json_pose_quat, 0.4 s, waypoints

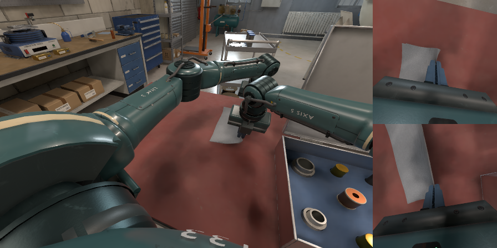R 509 181 44, 27 13 -95, 36 -93 -3, 2. L 679 243 45, 21 16 -96, 35 -93 -8, 2. Base. Head 43 40. Camera 91 58 418, 56 52 -64, 68 -73 0
{"right": {"position": [0.509, 0.181, 0.044], "rotation": [0.042, -0.972, -0.178, -0.146], "gripper": 0.002}, "left": {"position": [0.679, 0.243, 0.045], "rotation": [0.063, -0.975, -0.173, -0.121], "gripper": 0.002}, "base": [0.000, 0.000, 0.000], "head": [0.751, 0.699]}

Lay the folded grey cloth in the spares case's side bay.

{"right": {"position": [0.496, 0.180, 0.103], "gripper": 0.003}, "left": {"position": [0.666, 0.243, 0.104], "rotation": [0.063, -0.976, -0.173, -0.120], "gripper": 0.003}, "head": [0.750, 0.699]}
